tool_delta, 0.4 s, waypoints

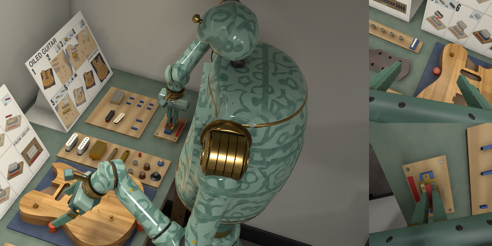R 97 1297 1562, 0 100 0, -95 0 31, 10. L -210 1185 1007, -65 76 7, 11 1 99, 110. Base. Camera 1341, 7 64 77, 99 -11 0

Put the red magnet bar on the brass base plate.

R500500505499504500490 L500500500 B500500500
